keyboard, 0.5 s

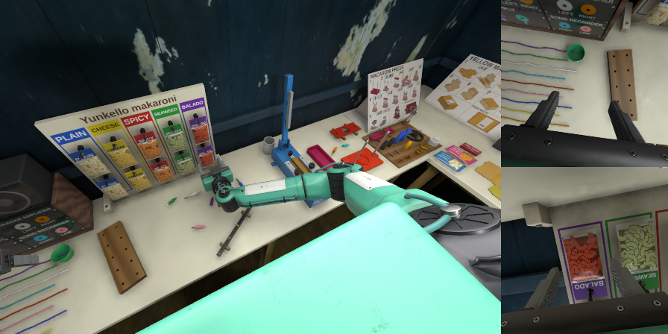R -158 641 536, -44 17 88, -89 0 -45, 72. L -540 515 115, -15 94 31, 90 0 43, 73. Base. Camera 748, 1 78 63, 100 -1 0

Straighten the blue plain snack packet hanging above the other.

R> d29 r16 s56
